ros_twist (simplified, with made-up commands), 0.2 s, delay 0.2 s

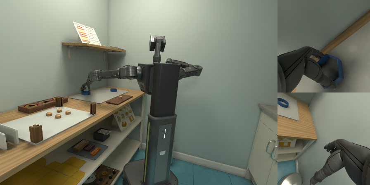R 406 -287 226, 0 0 -100, 100 0 0, 81, tips 13 -10 103, 18 89 104, 3 90 105, -11 90 102, -24 88 86. L 611 511 41, 1 1 -100, -63 -78 -1, 76, tips 13 4 105, 20 -85 106, 5 -84 105, -9 -34 53, -18 -33 48. Base. Camera -1023 626 406, 89 -40 -22, -40 -92 6

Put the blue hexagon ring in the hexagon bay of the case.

right_twist: {linear: {x: 0.000, y: 0.000, z: 0.000}, angular: {x: 0.00, y: 0.00, z: 0.00}}
right_gripper: {position: 0.081}
right_thumb: {thumb_x: 0.000, thumb_y: 0.000, thumb_z: 0.000}
right_index: {index_x: 0.000, index_y: 0.000, index_z: 0.000}
right_middle: {middle_x: 0.000, middle_y: 0.000, middle_z: 0.000}
right_ring: {ring_x: 0.000, ring_y: 0.000, ring_z: 0.000}
right_little: {little_x: 0.000, little_y: 0.000, little_z: 0.000}
left_twist: {linear: {x: -0.037, y: 0.036, z: 0.085}, angular: {x: 0.00, y: 0.00, z: 0.00}}
left_gripper: {position: 0.061}
left_thumb: {thumb_x: 0.000, thumb_y: 0.000, thumb_z: 0.000}
left_index: {index_x: 0.000, index_y: 0.000, index_z: 0.000}
left_middle: {middle_x: 0.000, middle_y: 0.000, middle_z: 0.000}
left_ring: {ring_x: 0.000, ring_y: 0.000, ring_z: 0.000}
left_little: {little_x: -0.003, little_y: 0.000, little_z: -0.005}
cmd_vel: {linear: {x: 0.000, y: 0.000}, angular: {z: 0.00}}
